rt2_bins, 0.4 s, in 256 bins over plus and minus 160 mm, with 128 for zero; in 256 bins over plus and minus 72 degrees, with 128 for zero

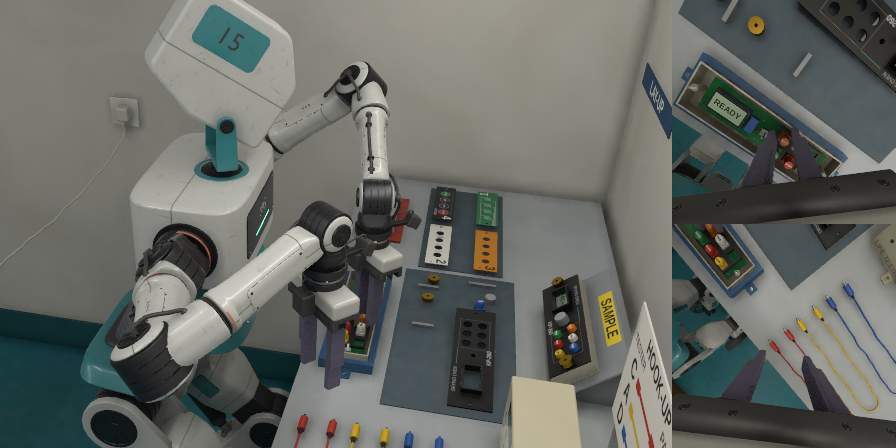R 321 -324 138, 1 0 -100, 68 -74 0, 60. L 366 -38 43, 0 0 -100, 69 -72 0, 25. Base. Camera 461 -1283 955, -11 86 -50, 99 16 5

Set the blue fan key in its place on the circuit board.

0 128 128 128 128 128 128 136 128 128 132 128 128 128 215 128 128 128
